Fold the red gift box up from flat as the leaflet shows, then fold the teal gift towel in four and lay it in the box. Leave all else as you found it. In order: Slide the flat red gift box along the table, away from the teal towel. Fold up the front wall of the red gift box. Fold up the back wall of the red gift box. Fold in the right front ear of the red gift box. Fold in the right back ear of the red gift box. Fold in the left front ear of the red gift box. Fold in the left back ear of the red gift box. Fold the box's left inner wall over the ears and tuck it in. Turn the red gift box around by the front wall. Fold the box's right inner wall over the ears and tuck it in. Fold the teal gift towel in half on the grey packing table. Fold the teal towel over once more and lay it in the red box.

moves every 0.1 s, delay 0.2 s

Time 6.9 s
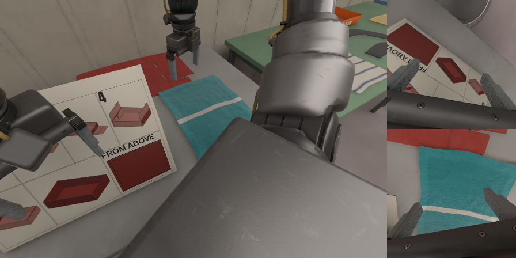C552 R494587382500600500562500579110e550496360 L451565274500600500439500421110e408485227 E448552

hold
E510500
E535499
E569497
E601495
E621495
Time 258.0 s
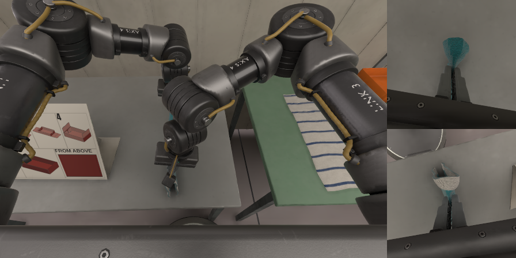C555 R486631299473596499404473500004e556546330 L482631373486594530599515500004e443541330 E500555

R522517500500500510500 L521517501500500504500
R522520501500500510500 L522520500500500504500
R521523501500500510500 L521523500500500504500
R521523501500500510500 L521524500500500504500
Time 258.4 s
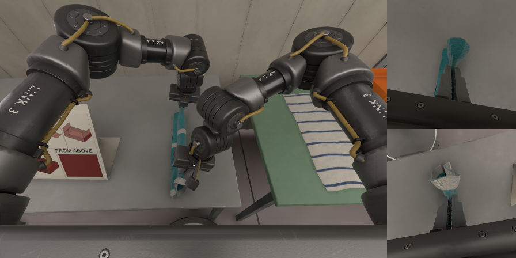C555 R493636299463593499407463500004e569555331 L489636373482594530598519500004e453545329 E500555

R518524500500500510500 L519525500500500504500
R517525500500500510500 L517525500501500504500
R515526500499500509500 L515526500501500504500
R515525501500500509500 L514525500500501503500
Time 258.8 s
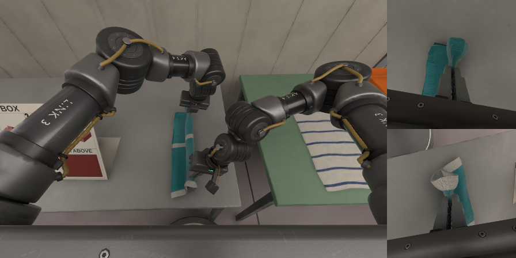C555 R501645299451587499413451500004e590571326 L497645373477593530597524500004e466554326 E500555

R513520500500500507500 L514520500500501502500
R511516500500500505500 L513513502501501501500e519531487
R507511500500500503500 L513509502502500500500e511535488
R506509500500500502500 L505509500500499501500e503535490
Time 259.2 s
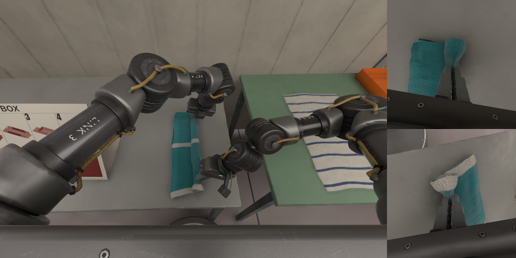C555 R506654299442581498419442500004e607585315 L502654373473592530596528500004e478563320 E500555

R505508501500500502500 L502509500e501527492
R505506500500500502500 L498508499499500502500e498518495
R503504500 L500505499500500502500e498509499
hold
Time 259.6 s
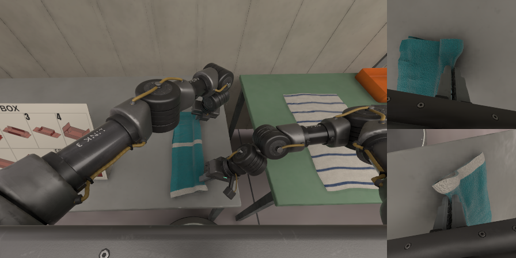C555 R510658299439579498421439500004e613590309 L506658373472591530596529500004e481577316 E500555

hold
hold
R500498500500500500510 L501499501500500497510
R501497500500500500520 L503499501500500495522
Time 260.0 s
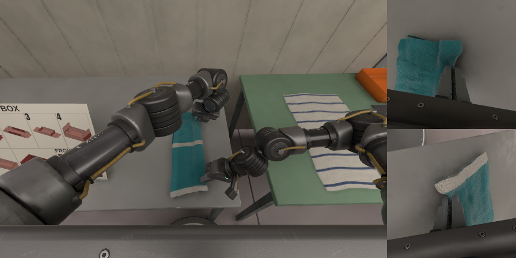C555 R510659300438579499421438500004e614590309 L506659373471591530595530500004e480578316 E500555

R501496500 L503498501500500493500
R502496500500500500505 L503498500500500494507
R503494500 L502496500500500496500
R505492500500500500504e503489503 L502494499500500498503
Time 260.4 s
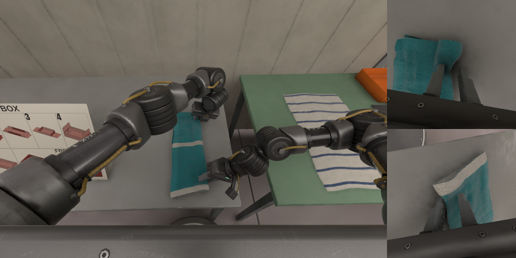C555 R510658299439579498421439500026e614589309 L507658374477592530597524500028e474579319 E500555

R508485501500500497500e501481509 L501485499
R511479501500500495504e498473513 L501477499500500499503
R510477502500500494500 L503474499501501499500e499473508
R510481502500500494500 L499479497500500500500e502465508
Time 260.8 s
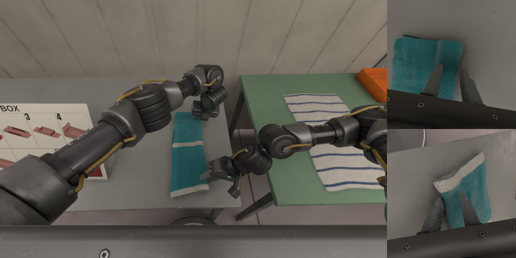C555 R513654300440580499420440500034e615583311 L508655373480593530598521500034e472577320 E500555

R509484502500500495500 L496483496e502468507
R507488501500500496500 L496488497
L499493499
hold
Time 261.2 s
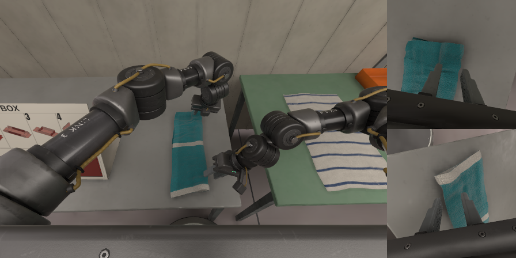C555 R517646301446584499416446500034e613574315 L507647373480593531598521500034e472566323 E500555

hold
hold
hold
R500500500500501500503 L499500499500499500503
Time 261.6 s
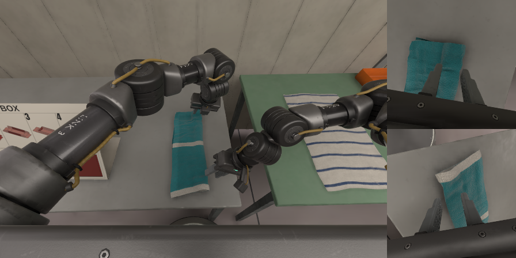C555 R517646301447585499415447500034e613573315 L507646372480593531598521500034e472566323 E500555

R499498504497506499500 L494499495499493496500e490496505
R499497507495511497504 L489498491498487492504e477493510
R498496510493515496500 L485496488497483490500e467490512
R498496510492515496500 L484496487497482489503e466491512
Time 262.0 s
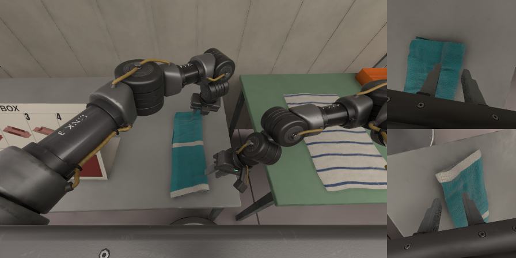C555 R517646301447585499415447503037e613573316 L507646372480593530598520503037e471566323 E500555

R498496511492516496500 L485495488497482489500e464489510
R499496510492516496504 L486496488497482489500e465488509
R499496510493516496500 L486496488497482489500e466487508
R498496510493515496500 L485496487497482489504e466486507
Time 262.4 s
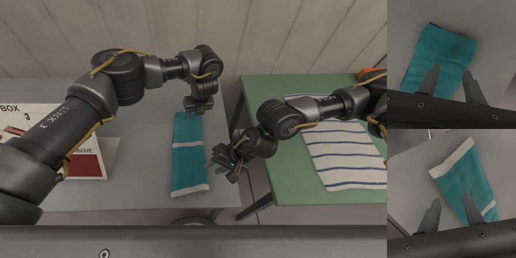C555 R516644305452588501416454528043e608567320 L501644367489597522596505528041e455561329 E500555

R498495510493515496500 L485495487497482489500e464486505
R498496510492515496505 L486496487497482489500e467485504
R499496510492516496500 L486496488497482489500e466484502
R499496510492516496500 L486496488497482489505e465488501
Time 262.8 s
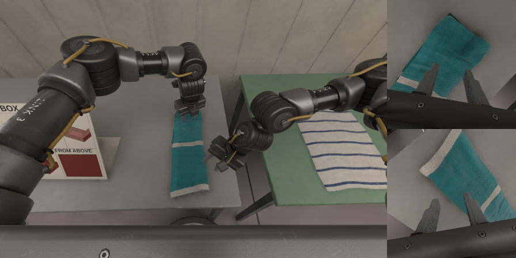C555 R516642309457590502421462548048e603562323 L495642362498598517586493550045e441555331 E500555

R499495509493516496500 L486495488497482489500
R498496509493515496504 L486496488497482489500
R498495510493515496500 L486495489498482489500
R498497510492515496503 L486496488497482490505
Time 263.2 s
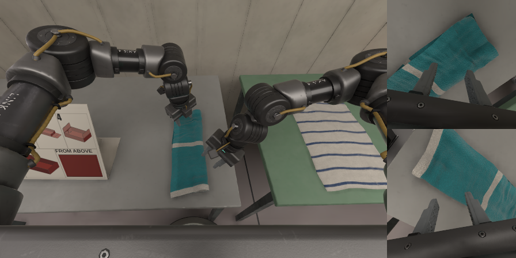C555 R515641313462593501432471568052e599559325 L490641357509599515570484569050e427553331 E500555

R496500512493516496500 L490500486496482492500
R494504514494517497503 L495504482494481495503
R492507516495517497500 L497508480492481496500
R493508516495516496500 L498508481492481497500
